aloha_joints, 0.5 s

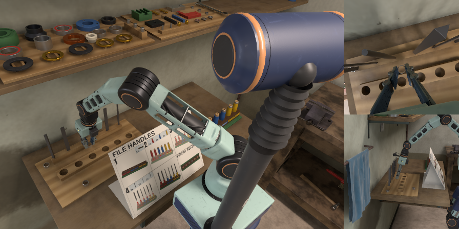R joints -45 53 -24 87 24 32 5, 595 278 75, 25 3 -97, 12 -99 0, 24. Torso joints 418. Base. Camera -199 480 942, 57 -50 -65, -60 -80 9
[-0.778, 0.922, -0.417, 1.511, 0.426, 0.551, 0.090, 0.17, 0.418, 0.000, 0.000, 0.000]

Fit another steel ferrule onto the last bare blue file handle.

[-0.641, 0.679, -0.406, 1.811, 0.422, 0.473, -0.130, 0.00, 0.418, 0.000, 0.000, 0.000]
